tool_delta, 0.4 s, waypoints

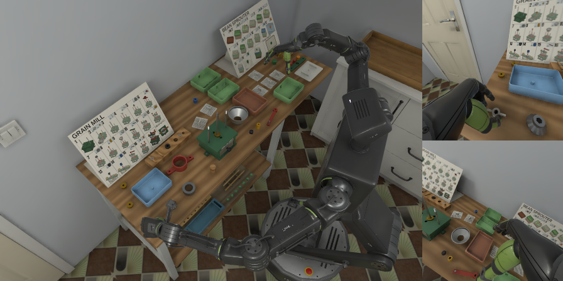R 287 971 1109, -15 97 -20, -80 0 60, 96, tips 15 -12 123, 21 106 124, 4 106 125, -13 107 122, -28 104 102. L -246 1244 497, 3 87 50, 100 0 -6, 21, tips 15 -22 124, 15 -72 126, 6 -43 74, -10 -40 66, -22 -39 59. Base. Camera 1287, -1 81 59, 100 1 0

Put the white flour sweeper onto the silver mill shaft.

R500500500 L487500524500500500500t500500500i500500500m499500500r500500500l501500500 B500500500
